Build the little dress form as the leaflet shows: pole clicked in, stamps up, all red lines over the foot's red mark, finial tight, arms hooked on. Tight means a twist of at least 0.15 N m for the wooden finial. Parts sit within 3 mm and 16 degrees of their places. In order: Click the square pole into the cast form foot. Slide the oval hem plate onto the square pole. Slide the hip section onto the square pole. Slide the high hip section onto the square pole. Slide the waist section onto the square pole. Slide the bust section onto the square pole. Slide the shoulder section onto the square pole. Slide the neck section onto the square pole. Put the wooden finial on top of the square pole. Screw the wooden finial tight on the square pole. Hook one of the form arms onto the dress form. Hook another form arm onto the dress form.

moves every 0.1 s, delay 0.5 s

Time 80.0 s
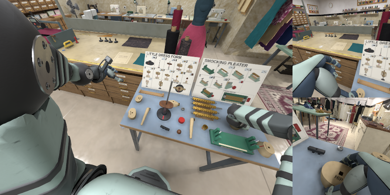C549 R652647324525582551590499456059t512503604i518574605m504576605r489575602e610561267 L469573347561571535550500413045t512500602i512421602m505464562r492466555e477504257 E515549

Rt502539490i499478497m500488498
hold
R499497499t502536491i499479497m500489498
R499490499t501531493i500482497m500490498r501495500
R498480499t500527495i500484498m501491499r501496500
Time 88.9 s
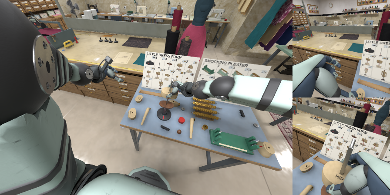C549 R533598341445582514524500597052t512507604i517571606m504572605r490571602e597530262 L469573347561571535550500413045t512500602i512421602m505464562r492466555e477504257 E515549

R500512499
R500508499t501527496m500492499r500496500
R500504499t501526496i499486499
hold
R500501498t501525496
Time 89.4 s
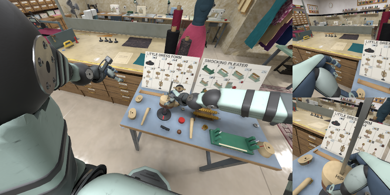C549 R533613341445582514524500597052t512507604i518571605m504572605r490571602e598539268 L469574347561571535550500413045t512500602i512421602m505464562r492466555e477504257 E515549

hold
Rt501527496i499485498
Rt500514499i500492500m500496500r500498500
R500500499t499500500i500500501m500499500r500501500
Rt500499500i500501500m500501500
Rr500501500
Rt499500500i500501500m500501500r500501500
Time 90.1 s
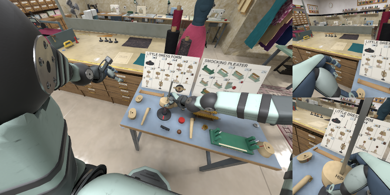C549 R534617342445582514524500597052t513507604i518571605m503572605r490571602e598541270 L469574347561571535550500413045t512500602i512421602m505464562r492466555e477504257 E515549

Rt499500500i500501500m500501500r500502500
Rt499496500i500504500m500504500r500505500
R503496498t500494500i500505500m500505500r500505500
R511492496t500493500i500507500m500507500r500507500
R523491493t500496500m500504500
R534493490499500500500t500499500i500502500r500503500
R542500488498502500500
R546509489496505499500t500501500
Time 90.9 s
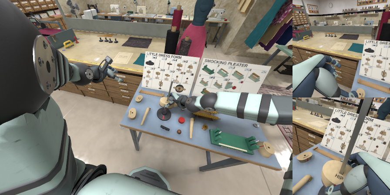C549 R534617341445582514524500597063t512501605i518577606m503577606r489577602e598541269 L469574347561571535550500413045t512500602i512421602m505464562r492466555e477504257 E515549

R548514491495509499500
R548511493496512499500
R547504495497514498500e513504483
R545496498497516498500e509500485
R541490500498517498500
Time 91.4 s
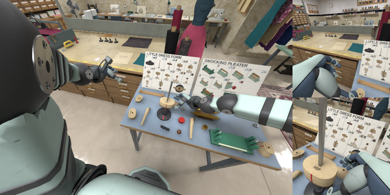C549 R552616337446583513527503596071t513498604i518581606m503581606r489581602e609541258 L469573347561571535550500413045t512500602i512421602m505464562r492466555e477504257 E515549

R538486501499518498500
R536485500499518497500
R535484500500518497500
R533484499501518498500
R532484497501519498500
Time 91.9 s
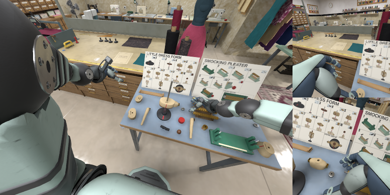C549 R574618336451585520548507587070t512498604i518581606m503581606r489581602e615542251 L469574347561571535550500413045t512500602i512421602m505464562r492466555e477504257 E515549

R531485496501519498500
R530487495501518498500
R529489493501518499500
R530491491501518499500
R530492488501518498500
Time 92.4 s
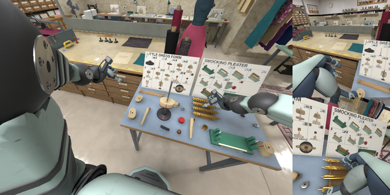C549 R594611337463586534574505567070t512498604i518581606m503581606r489581602e615538246 L469574347561571535550500413045t512500602i512421602m505464562r492466555e477504257 E515549

R529495486502519498500e500500499
R529497484502519499500
R530500481502518499500
R531503478502518499500
R530507475502518499500
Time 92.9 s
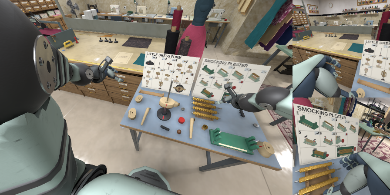C549 R611605334479586546592502539070t512498604i518581606m503581606r489581602e613534244 L469574347561571535550500413045t512500602i512421602m505464562r492466555e477504257 E515549

R531510471502517499500
R531513469502517499500
R531515467501516500500
R530517465501515500500
R530519463502513500500
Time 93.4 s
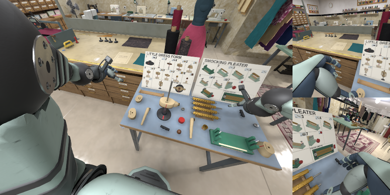C549 R628605325497585553600500506070t512498604i518581606m503581606r489581602e614534242 L469573347561571535550500413045t512500602i512421602m505464562r492466555e477504257 E515549

R529520463502512500500
R529521462501510500500e515523475
R529522462501508499500
R527522462501505499500
R525520464500503499500
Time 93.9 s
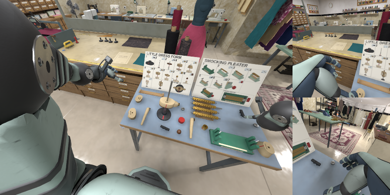C549 R645613309513583554598499478070t512498604i518581606m503581606r489581602e619539236 L469573347561571535550500413045t512500602i512421602m505464562r492466555e477504257 E515549

R521518469e507535459
R515515477500500500500e501510477
R509510485e495480497
R504503491e495477505
hold
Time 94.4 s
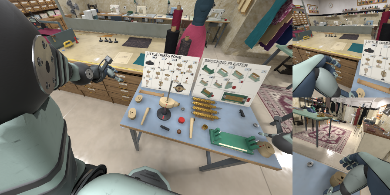C549 R661624290521582554593500464070t512498604i518581606m503581606r489581602e627551220 L469573347561571535550500413045t512500602i512421602m505464562r492466555e477504257 E515549

hold
hold
R505510498500501500500e501500509
R508520500e501499518
R506524506500501500500e502503524
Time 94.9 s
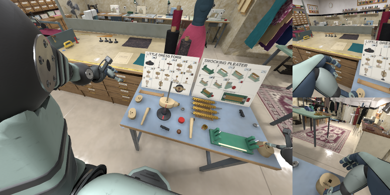C549 R667630281521582553593500464070t512498604i518581606m503581606r489581602e627553211 L468574348561571535550500413045t512500602i512421602m505464562r492466555e477504258 E515549

R502523512e503510523
R499521510
R499519506
R500514503
R500510501
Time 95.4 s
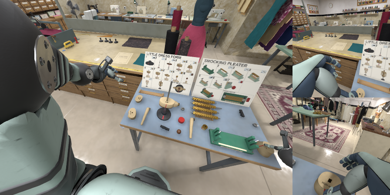C549 R670636281521582553593500463070t512498604i518581606m503581606r489581602e627553215 L469573348561571536550500413045t512500602i512421602m505464562r492466555e477504258 E515549

R499505500
hold
R499499500
Rr500499500
Rt500502500m500499500r500498500
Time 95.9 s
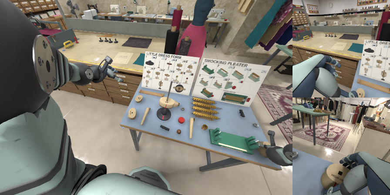C549 R670646285521582553593500463070t512498604i518581606m503581606r489581602e628558224 L469573348561571535550500413045t512500602i512421602m505464562r492466555e477504257 E515549

Rt500505500i500497500m500495500r500495500
Rt500508500i500493500m500492500r500492500
Rt500510500i500490500m500490500r500489500
Rt500511500i500490500m500489500r500489500
Rt500510500i500491500m500495500r500490500
Rt500499500i500502500m500500499r500496500
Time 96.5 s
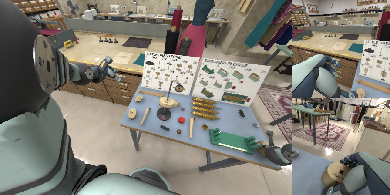C549 R670647286521582553593500463070t513498605i518581606m503580606r490581602e628558225 L469573348561571535550500413045t512500602i512421602m505464562r492466555e477504258 E515549

Rt500510499i500499500m500497499r500499500
Rt501522497i500493499m500494499r500498500
Rt501529494i499487498m500492499r500496500
Rm500491498
Rt501529492i499485497m500486497r500494499
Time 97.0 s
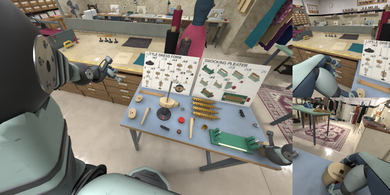C549 R670647286521582553593500463048t513509605i518568606m503569606r490569602e628558225 L469573348561571535550500413045t512500602i512421602m505464562r492466555e477504258 E515549

R499498499
R499490499t500528493
R500480500t500529493m501488498
R502467504
R503459508
